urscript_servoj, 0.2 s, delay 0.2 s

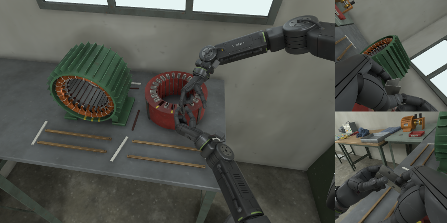R joints 71 36 -99 66 -29 56 147, 513 -84 168, -61 49 -62, 66 75 -5, 49, tips 13 -2 104, 12 82 105, 5 36 62, -8 34 55, -18 33 50. L joints 3 -1 -37 83 64 34 34, 528 -39 186, 69 -68 24, -71 -71 0, 5, tips 13 -27 104, 13 -53 104, 5 -37 59, -8 -34 53, -17 -33 47. Torso joints 845. Base. Camera 248 386 742, 42 -52 -75, -78 -63 0
servoj([1.2479, 0.6212, -1.7307, 1.1433, -0.5050, 0.9793, 2.5715]) # right
rq_move(101) # right
set_thumb([0.013, -0.002, 0.104]) # right
set_index([0.012, 0.082, 0.105]) # right
set_middle([0.005, 0.036, 0.062]) # right
set_ring([-0.008, 0.034, 0.055]) # right
set_little([-0.018, 0.033, 0.050]) # right
servoj([0.0491, -0.0233, -0.6494, 1.4526, 1.1097, 0.5861, 0.5852]) # left
rq_move(239) # left
set_thumb([0.013, -0.027, 0.104]) # left
set_index([0.013, -0.053, 0.104]) # left
set_middle([0.005, -0.037, 0.059]) # left
set_ring([-0.008, -0.034, 0.053]) # left
set_little([-0.017, -0.033, 0.047]) # left
set_torso([0.845])
set_base([0.000, 0.000, 0.0000])

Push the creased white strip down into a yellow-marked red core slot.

servoj([1.2477, 0.6211, -1.7317, 1.1411, -0.5056, 0.9816, 2.5718]) # right
rq_move(103) # right
set_thumb([0.013, -0.001, 0.104]) # right
set_index([0.012, 0.080, 0.106]) # right
servoj([0.0461, -0.0147, -0.6535, 1.4512, 1.1053, 0.5930, 0.5967]) # left
rq_move(255) # left
set_thumb([0.013, -0.031, 0.103]) # left
set_index([0.013, -0.050, 0.104]) # left
set_middle([0.005, -0.037, 0.056]) # left
set_ring([-0.008, -0.034, 0.050]) # left
set_little([-0.018, -0.033, 0.046]) # left
set_base([0.000, 0.000, -0.0001])
